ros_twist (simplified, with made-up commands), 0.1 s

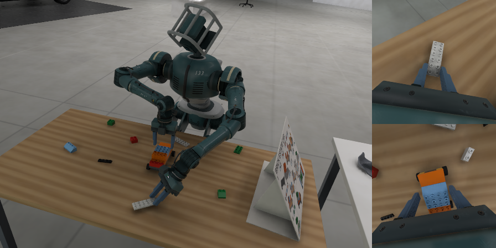R 453 45 83, 1 0 -100, -19 98 0, 73. L 723 159 28, 49 -42 -76, -65 -76 0, 31. Base. Camera 1407 548 828, -80 -33 -50, -42 90 7

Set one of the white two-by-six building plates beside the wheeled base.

right_twist: {linear: {x: 0.043, y: -0.110, z: 0.138}, angular: {x: 0.00, y: 0.00, z: -0.91}}
right_gripper: {position: 0.079}
left_twist: {linear: {x: -0.138, y: 0.016, z: 0.119}, angular: {x: 0.00, y: 0.00, z: 0.00}}
left_gripper: {position: 0.000}
cmd_vel: {linear: {x: 0.000, y: 0.000}, angular: {z: 0.00}}
